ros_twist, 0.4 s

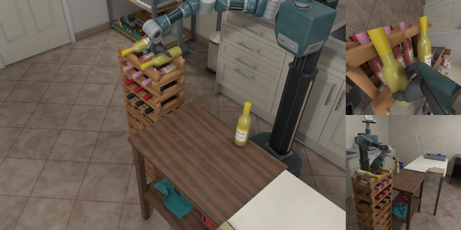R 585 -345 265, -67 13 -73, 25 -88 -39, 51, tips 23 14 127, 26 82 127, 3 79 127, -15 65 118, -29 93 108. Base. Camera 1247 958 1146, -35 -66 -67, -88 48 -1

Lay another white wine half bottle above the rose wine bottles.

twist: {linear: {x: 0.001, y: 0.001, z: -0.005}, angular: {x: 0.00, y: 0.00, z: 0.00}}
gripper: {position: 0.073}
thumb: {thumb_x: 0.001, thumb_y: -0.114, thumb_z: 0.008}
index: {index_x: 0.005, index_y: 0.061, index_z: 0.004}
middle: {middle_x: -0.001, middle_y: 0.060, middle_z: 0.007}
ring: {ring_x: -0.003, ring_y: 0.070, ring_z: 0.006}
little: {little_x: 0.001, little_y: -0.007, little_z: 0.003}
cmd_vel: {linear: {x: 0.000, y: 0.000}, angular: {z: 0.000}}
